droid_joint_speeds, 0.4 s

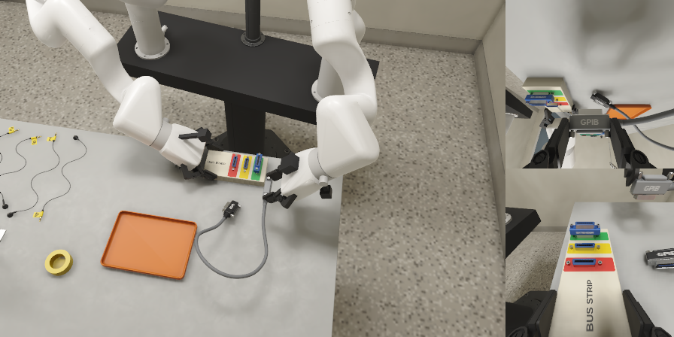R joints -19 51 59 114 31 21 -106, 497 91 26, -13 80 -59, 99 16 0, 79. L joints 46 21 -63 116 62 74 55, 565 284 118, 11 -62 -78, 99 17 0, 54. Camera 1044 397 987, -50 -17 -85, -32 95 0

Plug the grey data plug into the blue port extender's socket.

[0.00, 0.00, 0.00, 0.00, 0.00, 0.00, 0.00, 0.22, -0.03, 0.01, 0.04, 0.02, 0.06, 0.02, -0.01, 0.50]
